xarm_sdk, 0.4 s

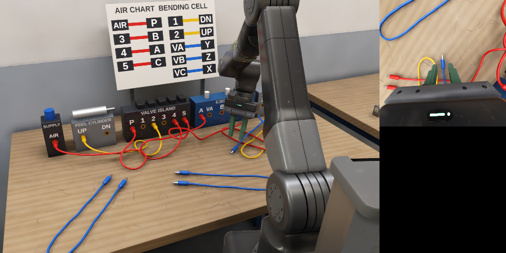R 565 30 65, -22 14 -97, 54 84 0, 28. Base. Camera -433 259 642, 88 -6 -48, -6 -100 2
arm.set_servo_cartesian([564.5, 29.6, 65.1, 179.9, -15.0, 147.4])
arm.set_gripper_position(213)
base.move(0.0, 0.0, 0.0)

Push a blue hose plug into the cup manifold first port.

arm.set_servo_cartesian([564.3, 29.1, 65.4, 179.9, -15.1, 147.3])
arm.set_gripper_position(144)
base.move(-0.1, 0.0, 0.0)
